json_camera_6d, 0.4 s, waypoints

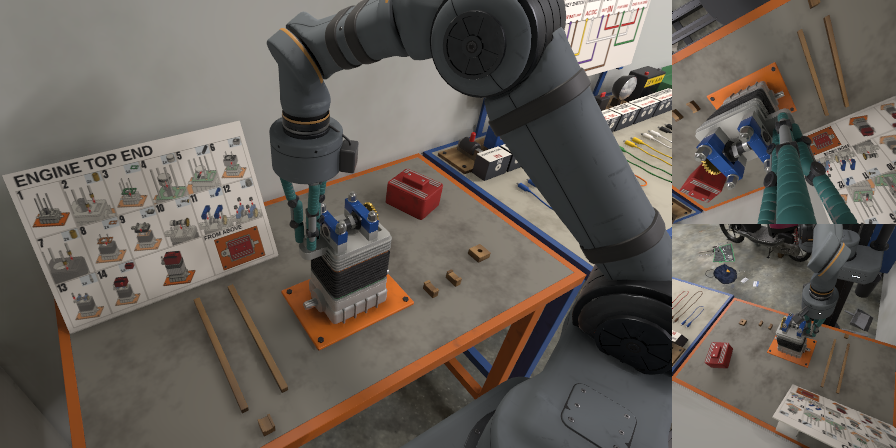R -45 21 716, -2 76 65, -66 47 -58, 14. Base. Camera 684, 2 -76 -65
{"arm": {"position": [-0.045, 0.021, 0.716], "rotation": [0.749, 0.441, -0.494, -0.662, 0.473, -0.582], "gripper": 0.014}, "base": [0.000, 0.000, 0.000]}

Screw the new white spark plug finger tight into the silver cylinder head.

{"arm": {"position": [-0.045, 0.020, 0.717], "rotation": [0.746, 0.443, -0.497, -0.665, 0.472, -0.579], "gripper": 0.029}, "base": [0.000, 0.000, 0.000]}
